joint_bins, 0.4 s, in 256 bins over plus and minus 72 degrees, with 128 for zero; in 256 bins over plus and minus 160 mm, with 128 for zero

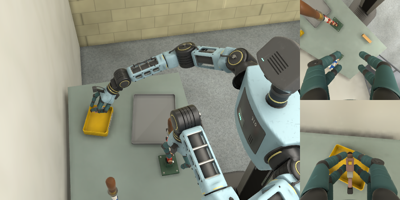R joints 49 49 -57 64 64 -39 95, 665 -392 112, 64 7 -77, 11 -99 0, 11, tips 18 -14 130, 19 14 131, -19 14 131, -19 -14 131. L joints 108 34 -78 109 -69 105 -151, 383 83 420, 1 0 -100, -64 77 0, 41, tips 19 29 131, 19 -28 131, -19 -28 131, -19 29 131. Torso joints 722. Base. Camera 555 572 1403, -9 -60 -80, -99 17 -1

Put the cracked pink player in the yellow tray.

128 128 128 129 128 128 128 26 128 128 128 128 128 128 128 128 128 128 128 128 128 128 128 128 128 128 128 94 128 128 128 128 128 128 128 128 128 128 128 128 128 140 132 128
